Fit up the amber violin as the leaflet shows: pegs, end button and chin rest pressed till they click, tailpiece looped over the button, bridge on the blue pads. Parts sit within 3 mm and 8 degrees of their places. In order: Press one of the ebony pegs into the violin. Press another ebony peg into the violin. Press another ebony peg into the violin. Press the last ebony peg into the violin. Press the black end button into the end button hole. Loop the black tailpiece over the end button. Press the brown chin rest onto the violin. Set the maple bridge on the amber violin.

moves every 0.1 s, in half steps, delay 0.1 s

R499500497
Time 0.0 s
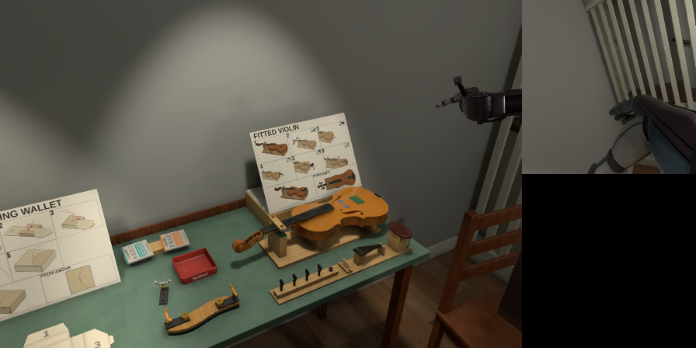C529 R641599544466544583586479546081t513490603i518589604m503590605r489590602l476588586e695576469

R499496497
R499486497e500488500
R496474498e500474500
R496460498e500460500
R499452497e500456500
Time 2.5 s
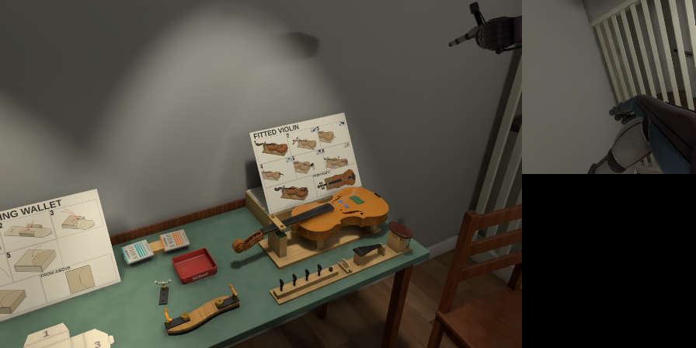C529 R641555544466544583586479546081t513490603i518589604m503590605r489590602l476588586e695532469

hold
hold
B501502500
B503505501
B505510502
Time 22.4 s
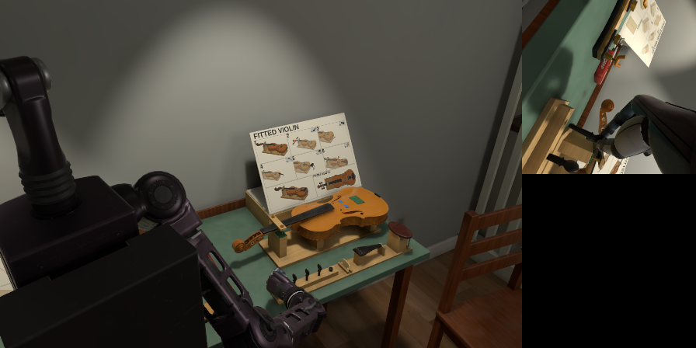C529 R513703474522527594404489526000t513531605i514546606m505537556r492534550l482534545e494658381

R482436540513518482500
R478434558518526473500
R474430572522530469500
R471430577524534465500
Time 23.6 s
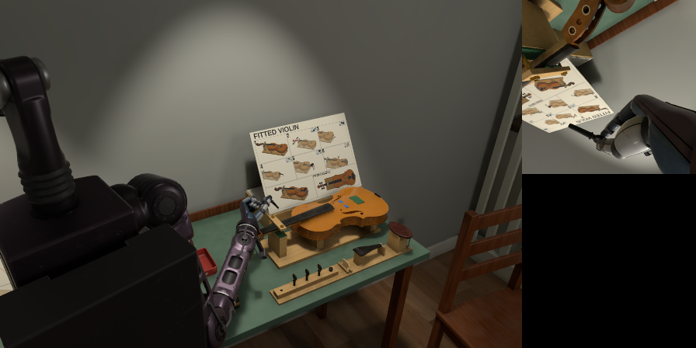C529 R501663515570463561443522579000t513532605i514546606m505537556r492535550l482534545e468675405

R448460583478530467500e566478593
R443474579468530471500
R443488570461528476500
R451504554458528481500
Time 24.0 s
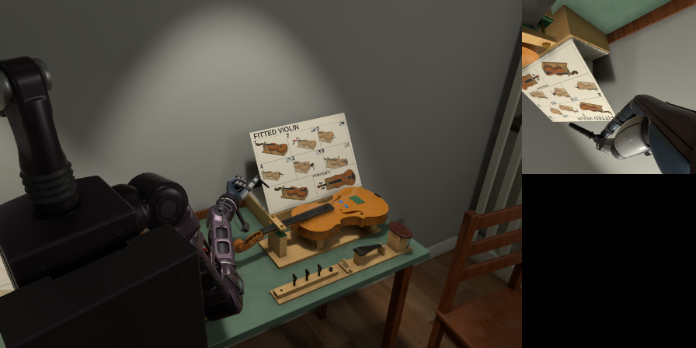C529 R489658532574460554469551581000t513532605i514547606m505537556r492535550l482534545e476671424

R464524533454526489500
R477546515453526497500
R485564499454526504500
R489574490454528507500
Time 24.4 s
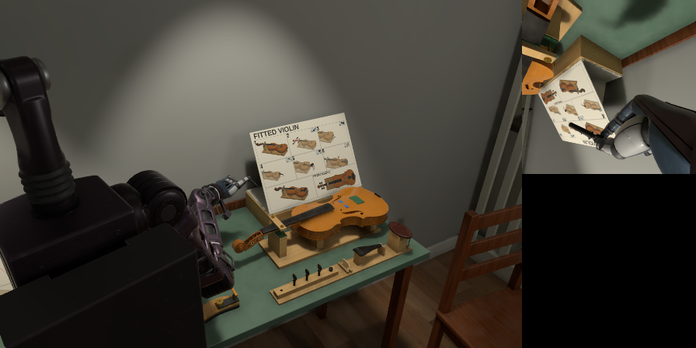C529 R485666535581472551483572567000t513532605i514547606m505537556r492535550l482534545e468670435

R491578487452528507500
R490578488452526507500
R492578489452526507500e435486541
R492578489454528508500e419480547
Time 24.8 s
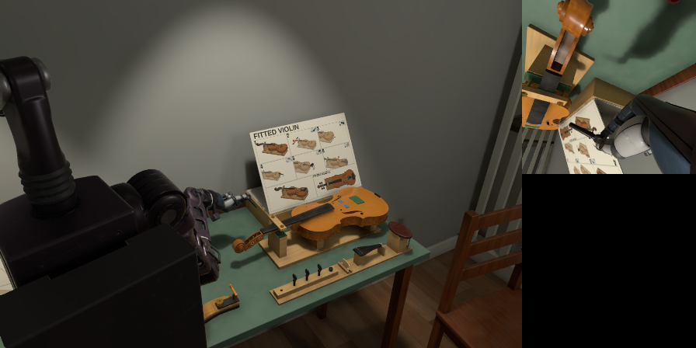C529 R484685532592493539490592539000t513532605i514547606m505537556r492535550l482534545e458668443

R490578488454528508500e419472551
R491576487456526507500e434462557
R496566485463520506500e454460553
R497554483475514506500e475468541
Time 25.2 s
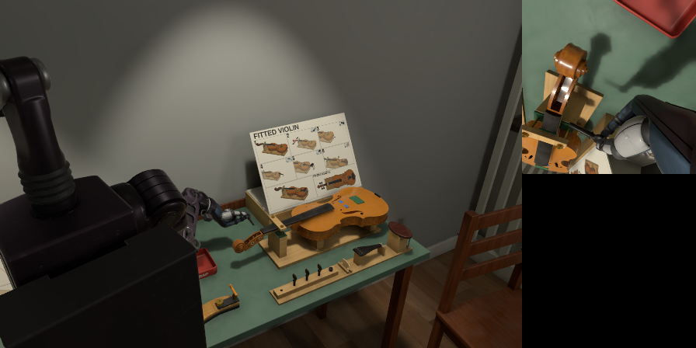C529 R483698530597505525491598516000t513532605i514547606m505537556r492535550l482534545e444662453

R501538485485510504500
R502522487492506503500
R503508490
hold
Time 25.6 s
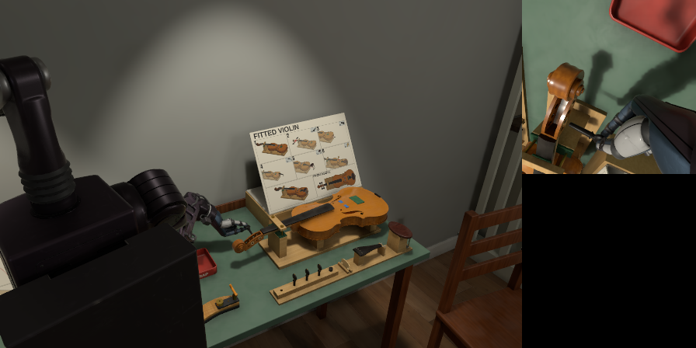C529 R483704528598508520490599509000t513532605i514547606m505537556r492535550l482534545e443659456

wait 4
R501498498
hold
R502498496
hold
hold
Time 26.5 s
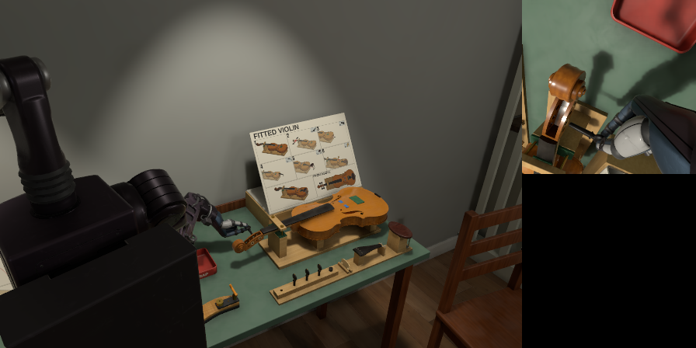C529 R484704527598508520490599509000t513532605i514547606m505537556r492535550l482534545e443660456

hold
R496498498496496498500
R492498498495494497500
R490498497493494496500
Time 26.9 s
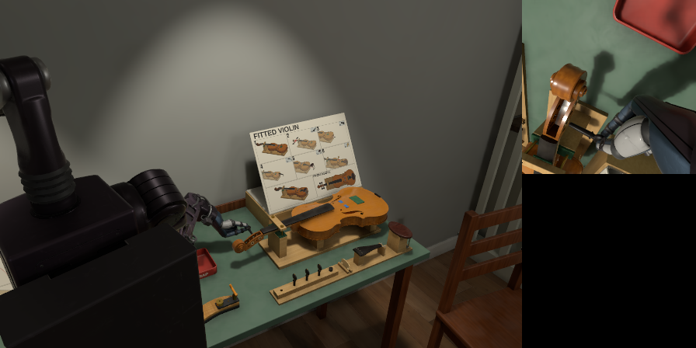C529 R483704528597508522491599506000t513532605i514547606m505537556r492535550l482534545e443660455

R493498496495496497500
R496498494496496498500
R501498494498498499500
R501498494e492500498
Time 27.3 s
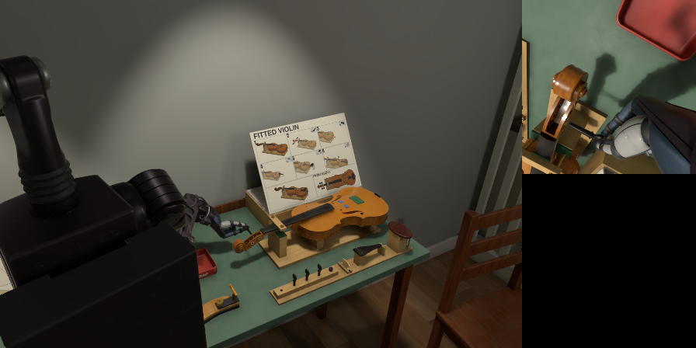C529 R483704527597507524492600504000t513532605i514547606m505537556r492535550l482534545e443660455

Re492498503
hold
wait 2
R502498496
R503498495
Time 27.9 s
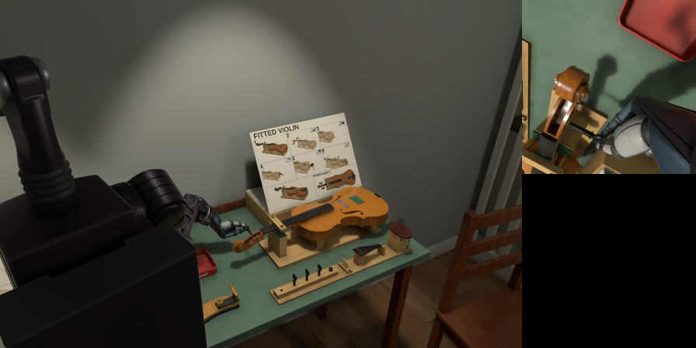C529 R483704527597507524492600504000t513532605i514547606m505537556r492535550l482534545e442660454

R504500493503502499500
R502500492
R502498492
R501498494
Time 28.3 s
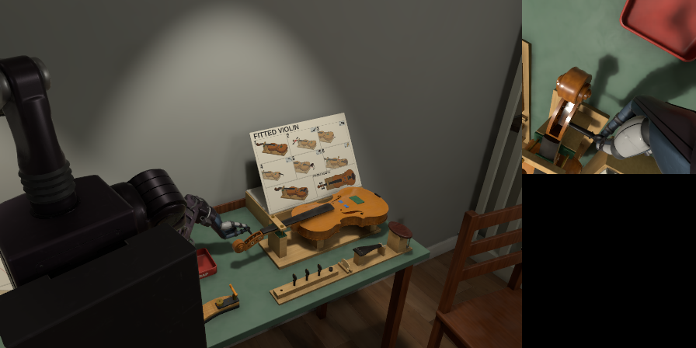C529 R483704526597507523492600505000t513532605i514547606m505537556r492535550l482534545e442661453

hold
hold
hold
R500498496t503517494i502483493
R501498494t504528487i505472485
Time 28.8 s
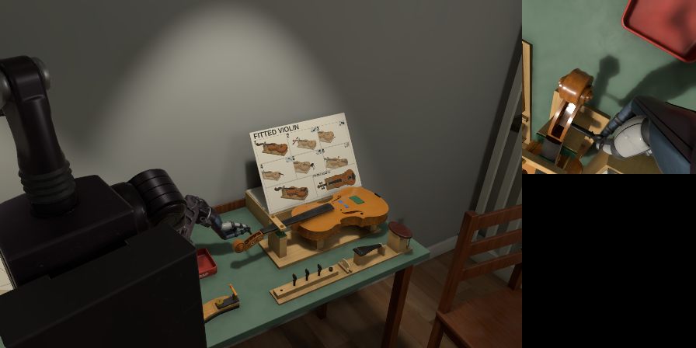C529 R484704526597507523492600505000t513532605i514547606m505537556r492535550l482534545e442661453

R502498492t505535480i506464477m500501499r500501499
R504498491i504464476m500501498r500501498l500500499
R504498488t506534480
R504498488i508465477m500500498r499501498l500501498e494506490
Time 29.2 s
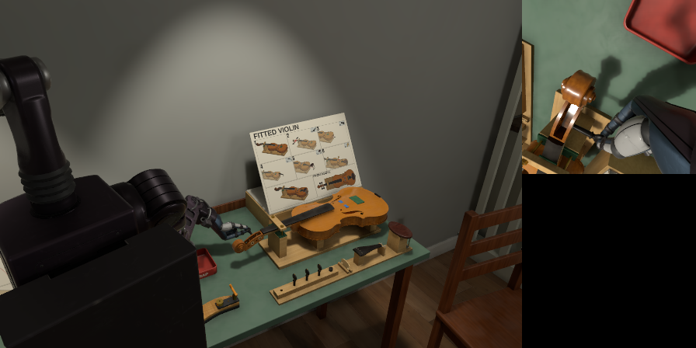C529 R484704524597507523492600505000t512533605i514546606m505538555r492536549l482534544e442663451

R506498487
R510498485498500499500
R512498479
R513498478
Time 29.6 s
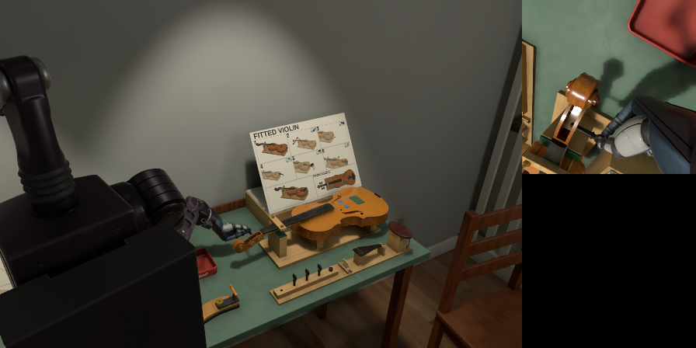C529 R485704523597507523492600504000t512533605i513546606m505538553r491536547l482535543e441664449

R512498479
R515498478
R516498477
R512498481
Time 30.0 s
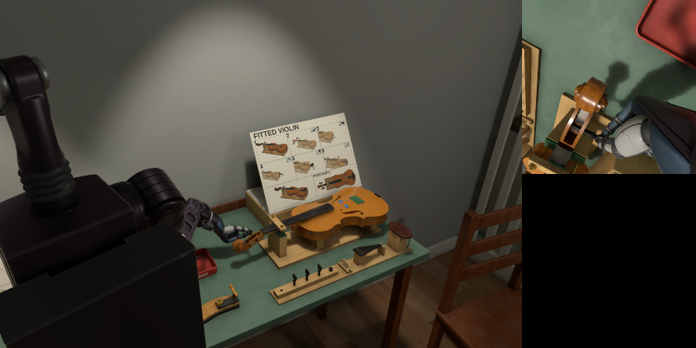C529 R486704520597507524492600504000t511534604i513546606m505538553r491536547l482535543e442666446

hold
hold
Rt511533481
R510498489
R505498494
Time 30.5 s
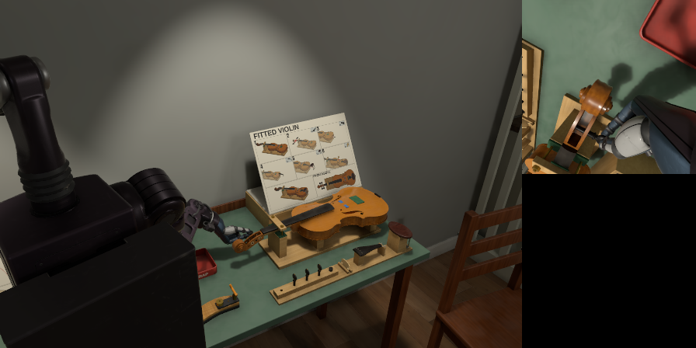C529 R486704520597507524492600504000t510534604i513546606m505538553r491536547l482535543e442666445

R503498499
R498498504
R496498507
hold
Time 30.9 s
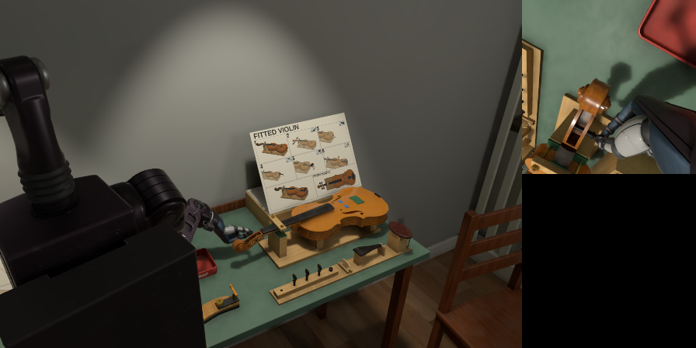C529 R486704520597507523492600504000t512534605i514546606m505538553r491536547l482535543e442665448

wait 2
R498498504t505518492i504480491
Rt499500500i499500500
Rt500498500i500502500
Rt500497500i500504500
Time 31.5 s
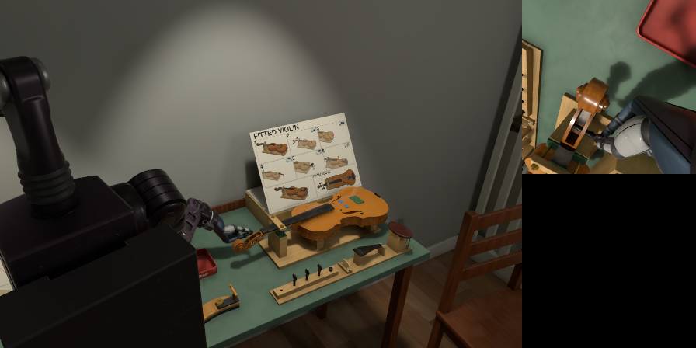C529 R486704521597507523492600504000t513532605i513547606m505538553r491536547l482535543e442665448

Rt499491499i499509499m500500502r500500501l500500501
Rt499486499i499514498m500499504r500498505l501497503
Rt500490499i499510499r500499503l500499503
Rt500495500i500504500m500498504r500498505l501498505
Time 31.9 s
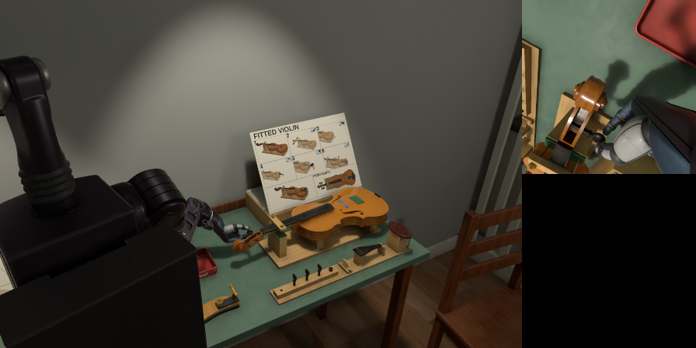C529 R486704522597506523492600504013t512522604i513558605m505537556r491535550l482534545e442664448

Rm500500505r500499504
Rm500500505l500499503
R496498503t500501500m500500502
R492496512m500501502r500500501l500500501
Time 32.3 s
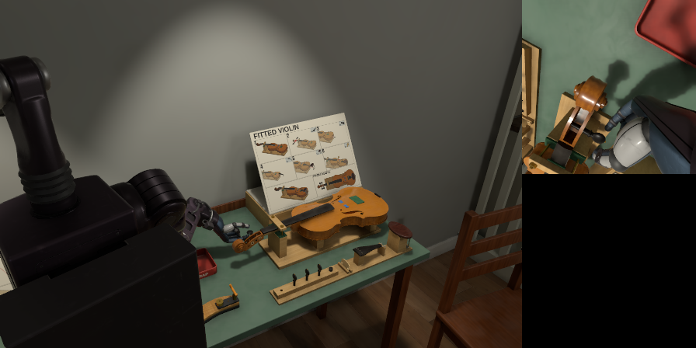C529 R486704522597507523492600504016t512519604i513559605m505536562r491534554l482533549e442664449

R485492522504498500500
R482486527511496501500
R480480523521494503500
R481474515533492505500
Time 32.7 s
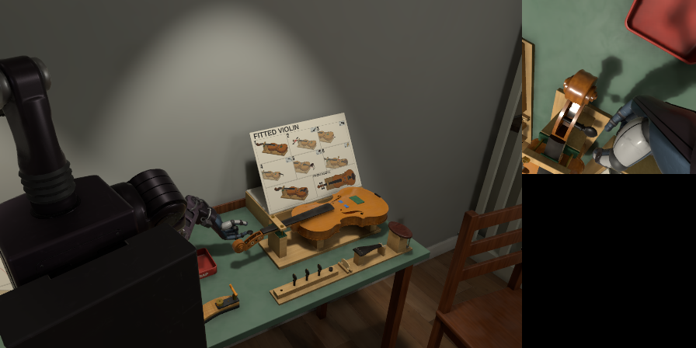C529 R483702526597506525492599508016t512520604i513559605m505537563r491534555l482533550e441663451

R484472505541490507500
R488468496547488508500
R489464495552486508500
R488466492553486506500
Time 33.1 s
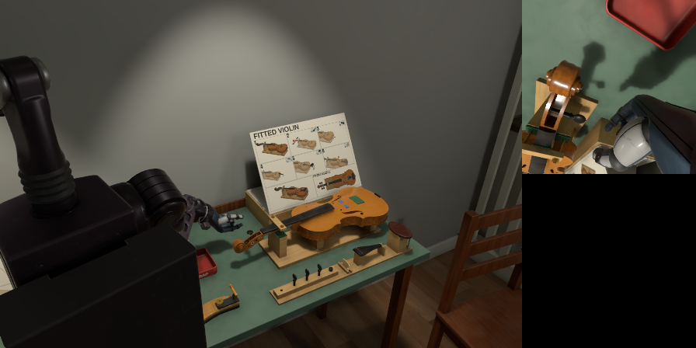C529 R480696528594503533485592536016t512520604i513559605m505537563r491534555l482533550e440669440

R490466493553486506500e530528439
R495466491552484508500e553526442
R510468485548482510500e580524437
R528472474547478512500e603518431
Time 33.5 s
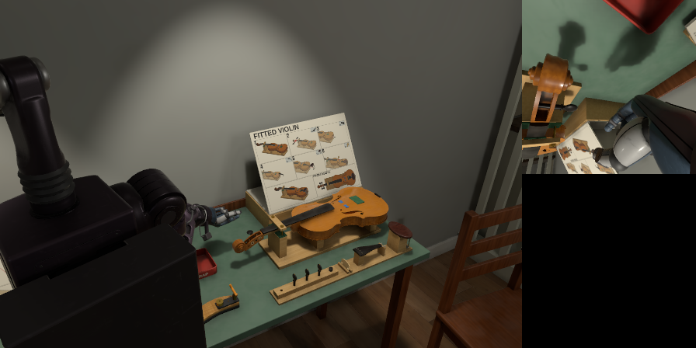C529 R479688526590494543473570566016t512520604i513559605m505537563r491534555l482533550e449674428

R551472460544474515500e631506420
R570474448539470519500e652486408
R580476441534466521500e639472404
R582480442532466520500e602468406
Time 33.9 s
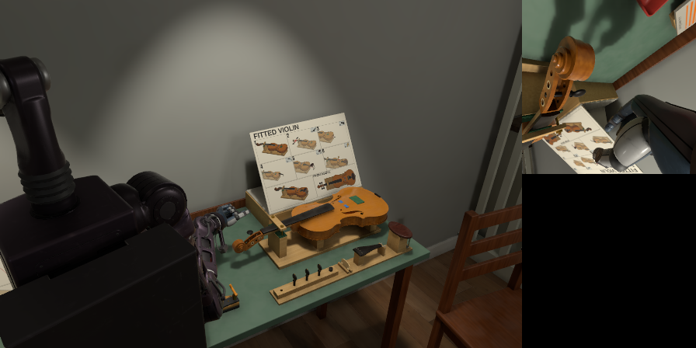C529 R489684519583491555455548575016t512520604i513559605m505537563r491534555l482533550e476673410

R577488438527468522500e568470407
R569500432521468526500
R563518422510466529500
R554536413502464532500
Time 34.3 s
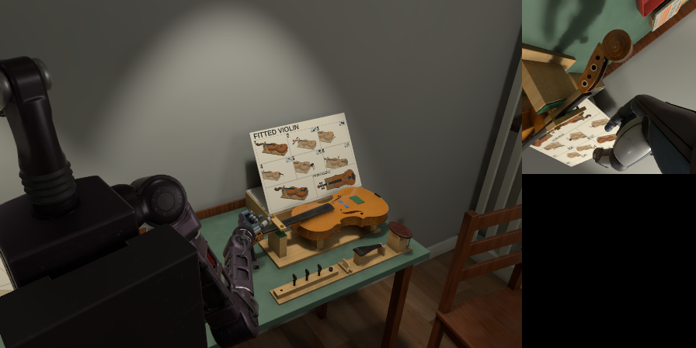C529 R505684505567496574429524566016t512520604i513559605m505537563r491534555l482533550e488666392

R548548408494464535500
R542554405491464536500
R541556409489464535500
R541558409489462537500
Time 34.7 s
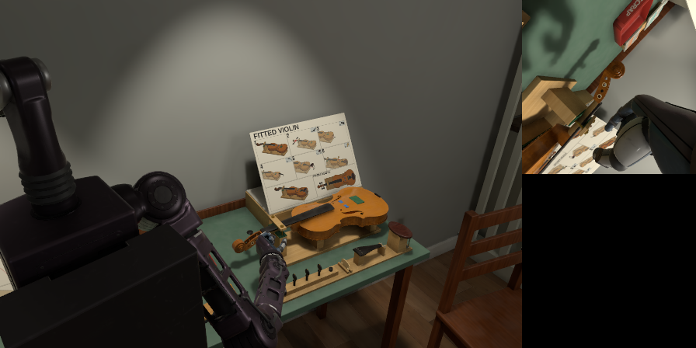C529 R514694487546514588411507546016t512520604i513559605m505537563r491534555l482533550e497657380

R539556417489464535500
R534552436490472529500
R525548463494480521500
R516542495496486512500
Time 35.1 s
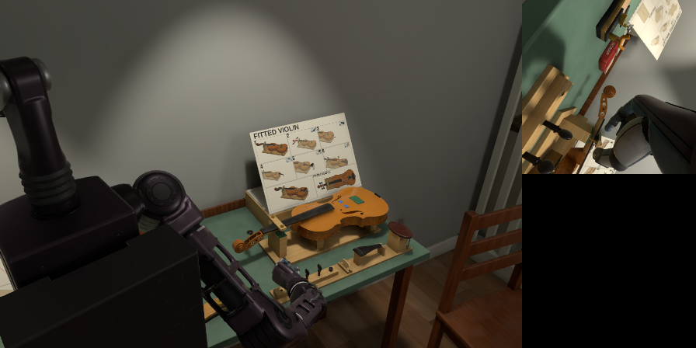C529 R521704473525526593404491528016t512520604i513559605m505537563r491534555l482533550e503653384

R509536518497492505500
R505530527
R501524525
R500514518
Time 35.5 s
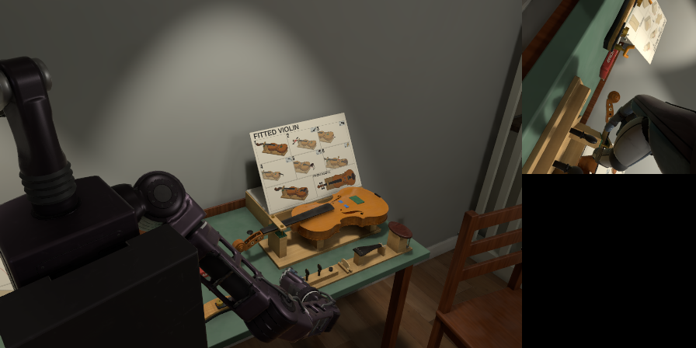C529 R523711476519528594404487523016t512520604i513559605m505537563r491534555l482533550e503656395

R500508509
R498502504
hold
hold
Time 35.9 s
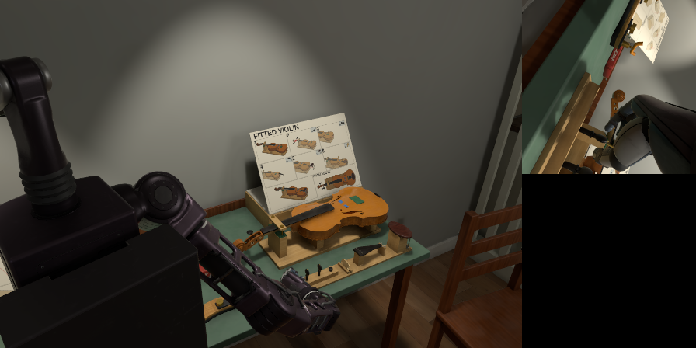C529 R523713478519528594404487524016t512520604i513559605m505537563r491534555l482533550e503656397

hold
hold
R497500501
R495500502
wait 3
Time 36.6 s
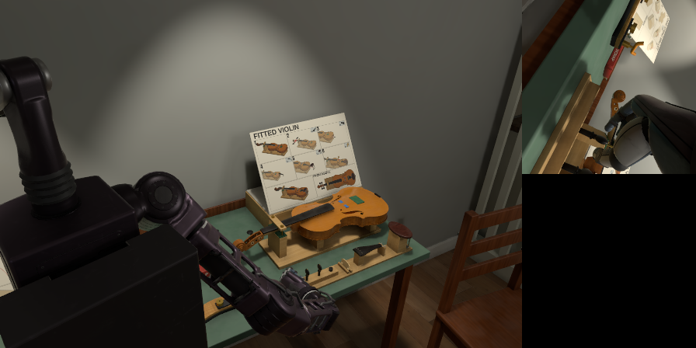C529 R523713478519529594404487524016t512520604i513559605m505537563r491534555l482533550e503656397

R500500500t500504500i500495500
hold
Rt500504500i500494500
Rt500504500i500494500
Ri500494500
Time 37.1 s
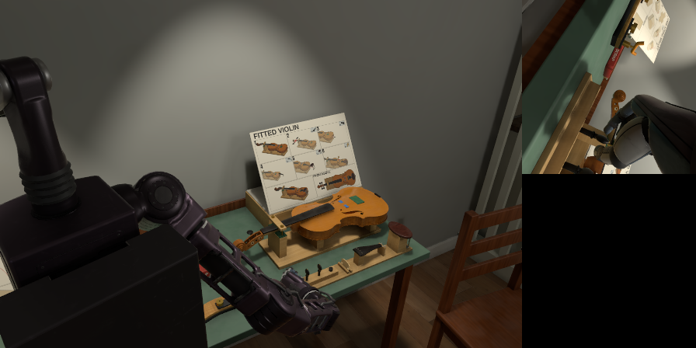C529 R523713478519529594404487524008t513524604i513553606m505537563r491534555l482533550e503656398

Rt500503500i501494500
Rt500504500i501494500
Rt500504500i501494500
Rt500504500i501494499
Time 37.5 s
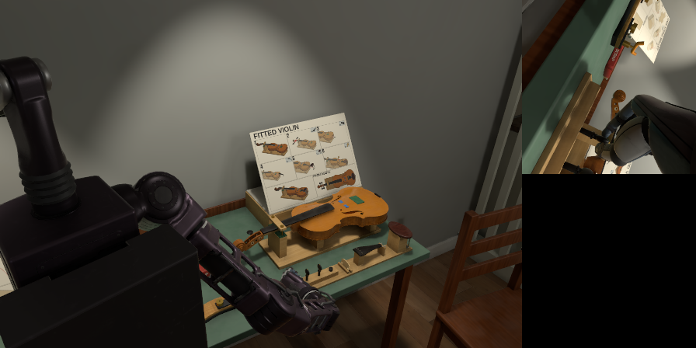C529 R523713478519529594404487524001t513528604i514547606m505537563r491534555l482533550e503656398

Rt500501500i500497499
Rt501505499i501494498m500500499
Rt501506498i501493498m500500497r500500498l501501498
Rt501507498
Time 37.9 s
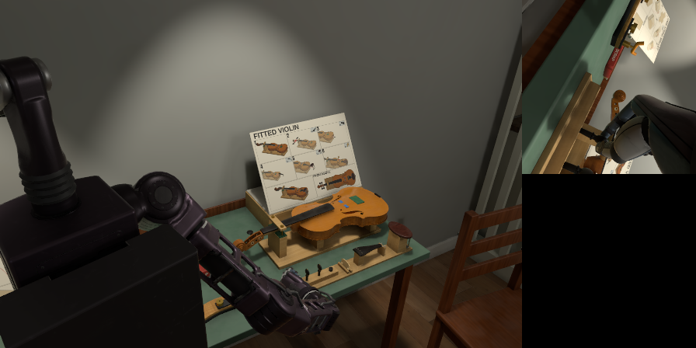C529 R523713478519529594404487524000t513528605i514545606m505537562r491534555l482533550e503656398

Ri501492498m500500497r500500498
Rm500500497r500500498l500500498
R498498499r500500498
R498494499
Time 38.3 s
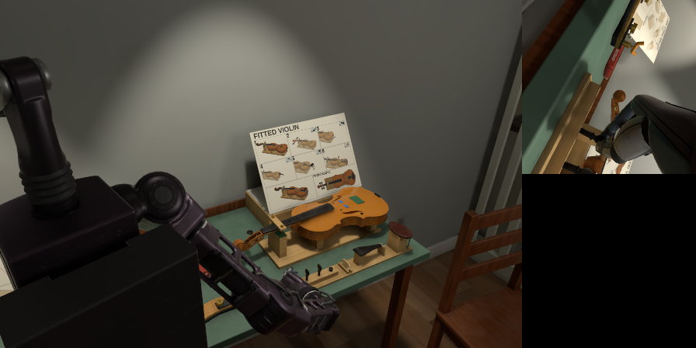C529 R523713478519529594404487524000t513528605i514543606m505537558r491534552l482533547e503656398

R497488501i501495498m500500498r500501498l500501498
R497480501
R497470501501502498500
R495458502
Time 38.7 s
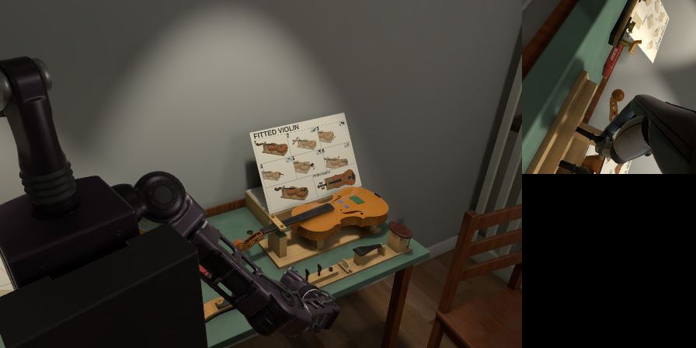C529 R523710478519529594404487524000t513528605i514543605m505537556r491535550l482534545e504655394

R490448511505506494500
R482440522510512489500
R471432541517520479500
R461426557521528470500
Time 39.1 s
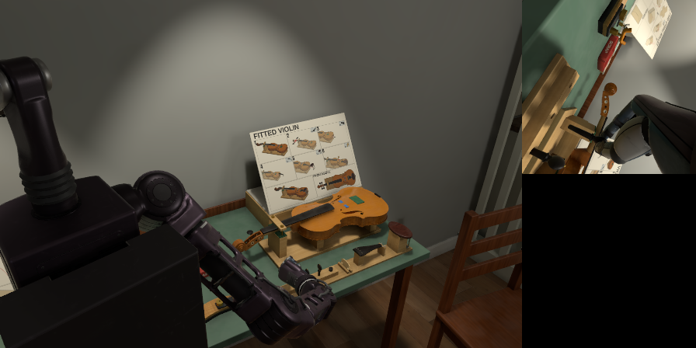C529 R521700481526524594405491529000t513528605i514543605m505537556r491535550l482534545e504653386

R453424568526532466500
R452426570527534464500
R452428570527536464500
R455430569527536464500
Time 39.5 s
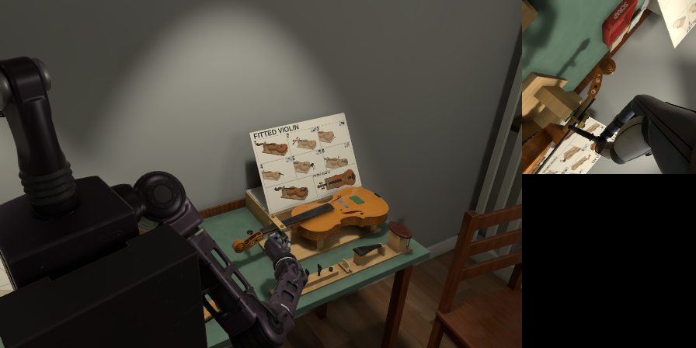C529 R513683496552496585415507552000t513528605i514543605m505537556r491535550l482534545e492662385

R454430571527534464500
R456432572526534466500
R455434574521534466500
R453440573514534467500
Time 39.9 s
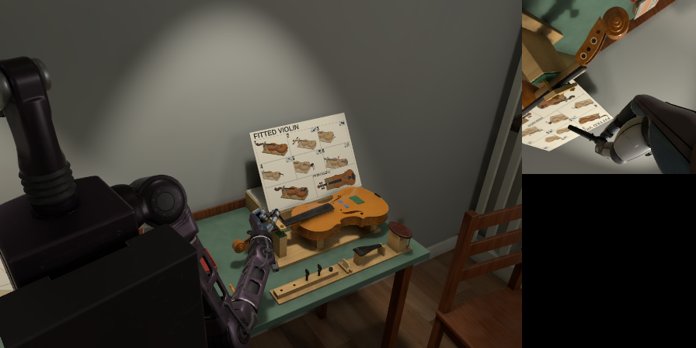C529 R505668510566469568433515572000t513528605i514543605m505537556r491535550l482534545e473674399

R450448574502532465500
R447458576487530467500
R444466577477528471500
R445474575468528475500e504488582
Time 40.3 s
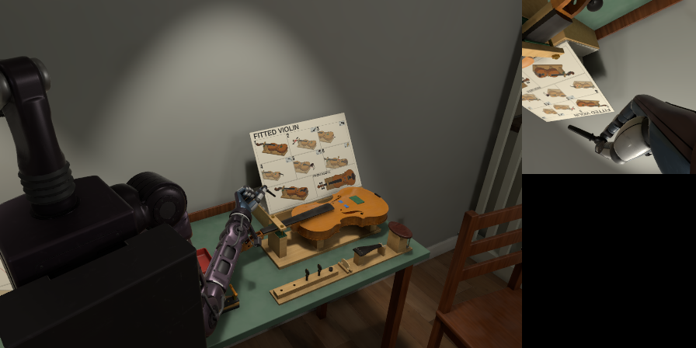C529 R496660523570456557452530582000t513528605i514543605m505537556r491535550l482534545e462676416

R448488566461528479500e498484581
R454506549459528484500e483484572
R460530527456528490500
R470552507454528498500
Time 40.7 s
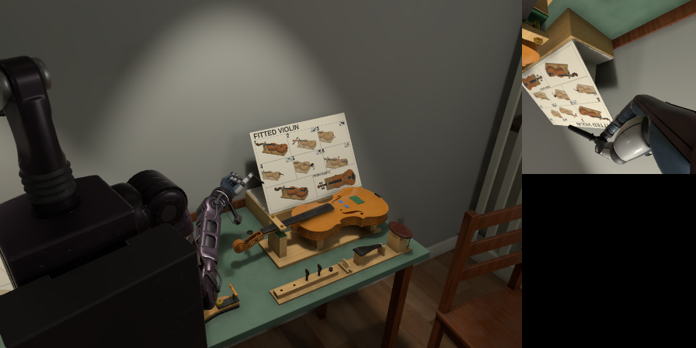C529 R486660535576462553476560577000t513528605i514543605m505537556r491535550l482534545e459673430

R477570493454526504500e475492532
R480578486454526508500e477492529
R481582484454528508500e466490532
R479588483451530509500
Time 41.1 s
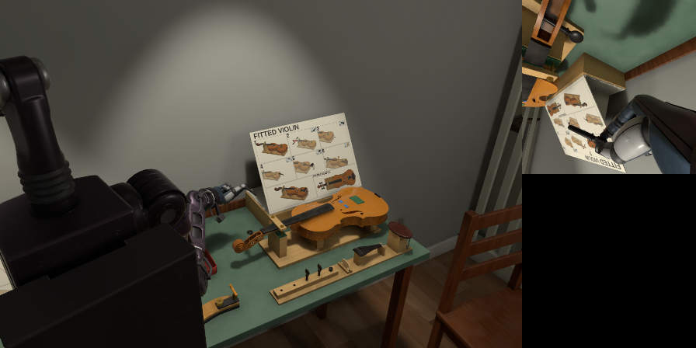C529 R482676533586481547487581557000t513528605i514543605m505537556r491535550l482534545e452672436

R478588482449530508500
R479586483449530508500
R484580483454528508500
R486578484458526508500e463458562
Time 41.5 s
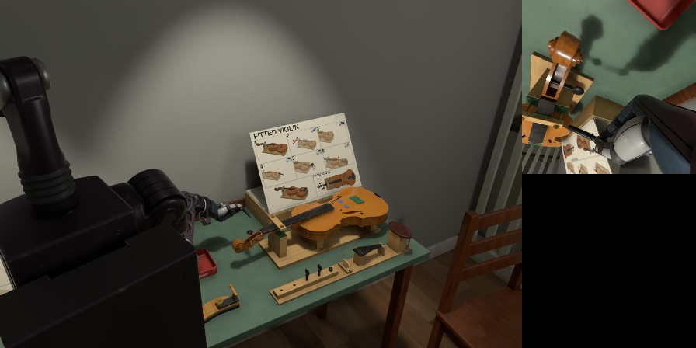C529 R479692530594497534491594533000t513528605i514543605m505537556r491535550l482534545e444666446

R488568483463520506500e468458556
R491556482472516506500
R497538483482510505500
R503522486
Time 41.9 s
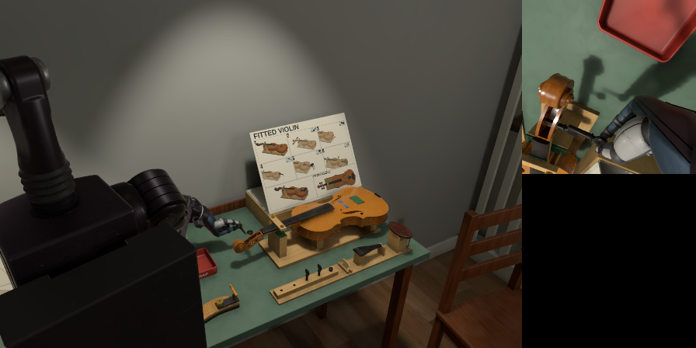C529 R477705526598507520491599511000t513528605i514543605m505537556r491535550l482534545e440660455

R503512490
hold
hold
hold
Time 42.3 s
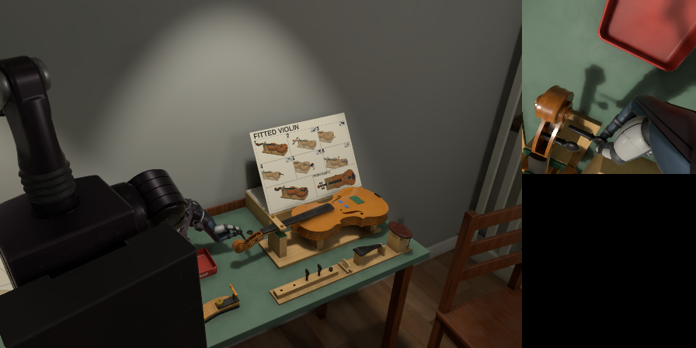C529 R478707525598508520490599510000t513528605i514543605m505537556r491535550l482534545e440660455

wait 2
R502496496
hold
R502498496
hold
